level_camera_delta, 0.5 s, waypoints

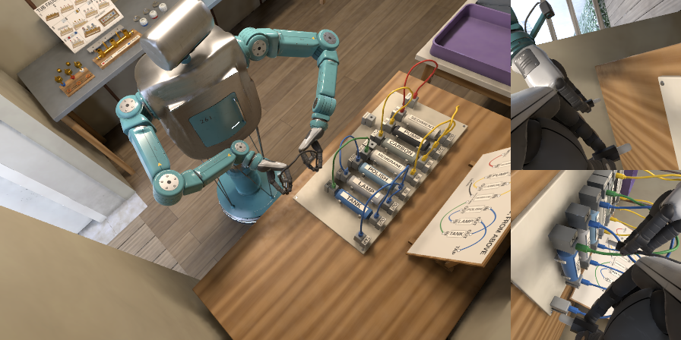R -85 989 440, 30 51 -81, 94 -2 34, 3, tips 15 34 123, 17 59 125, 7 45 63. L 32 978 518, 28 53 -80, 94 0 33, 2, tips 15 -36 124, 16 -61 125, 7 -45 63. Base. Camera 1147, -18 87 47, 98 20 0

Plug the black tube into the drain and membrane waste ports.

R503495510498500501497t501514495i502486495m500500500 L506508504497498499498t502483494i502515495m500500500
